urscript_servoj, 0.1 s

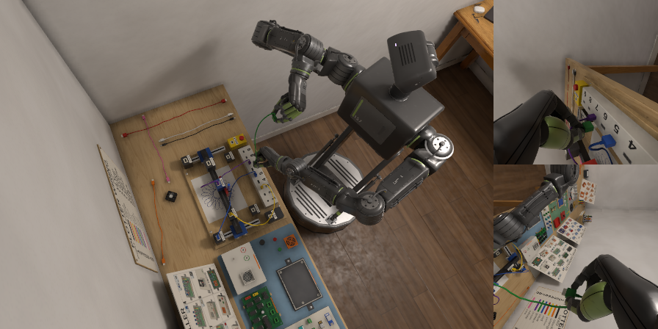R joints 111 56 -56 120 88 -81 -22, 432 -179 491, 75 -20 -64, 27 96 0, 4, tips 16 33 124, 16 61 125, 6 44 65, -10 43 58, -22 41 52. L joints 88 3 -110 86 69 -16 -37, 467 -208 102, 61 -35 -71, 51 86 1, 0, tips 15 -40 125, 16 -52 126, 7 -44 66, -10 -42 59, -22 -41 54. Torso joints 465. Base. Camera 881 167 1424, -27 -28 -92, -77 64 3
servoj([1.9298, 0.9705, -0.9778, 2.0968, 1.5350, -1.4205, -0.3789]) # right
rq_move(243) # right
set_thumb([0.016, 0.033, 0.124]) # right
set_index([0.016, 0.061, 0.125]) # right
set_middle([0.006, 0.044, 0.065]) # right
set_ring([-0.010, 0.043, 0.058]) # right
set_little([-0.022, 0.041, 0.052]) # right
servoj([1.5287, 0.0559, -1.9124, 1.5048, 1.2088, -0.2818, -0.6476]) # left
rq_move(255) # left
set_thumb([0.015, -0.040, 0.125]) # left
set_index([0.016, -0.052, 0.126]) # left
set_middle([0.007, -0.044, 0.066]) # left
set_ring([-0.010, -0.042, 0.059]) # left
set_little([-0.022, -0.041, 0.054]) # left
set_torso([0.465])
set_base([0.000, 0.000, 0.0000])

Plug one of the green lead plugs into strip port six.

servoj([1.9191, 0.9761, -0.9797, 2.1095, 1.5299, -1.4123, -0.3736]) # right
rq_move(255) # right
set_thumb([0.016, 0.040, 0.122]) # right
set_index([0.016, 0.054, 0.123]) # right
set_middle([0.006, 0.045, 0.064]) # right
set_ring([-0.011, 0.043, 0.057]) # right
set_little([-0.021, 0.041, 0.053]) # right
servoj([1.5333, 0.0517, -1.9345, 1.4932, 1.2532, -0.2526, -0.6889]) # left
set_thumb([0.015, -0.047, 0.123]) # left
set_index([0.017, -0.046, 0.124]) # left
set_middle([0.007, -0.044, 0.067]) # left
set_little([-0.022, -0.040, 0.055]) # left
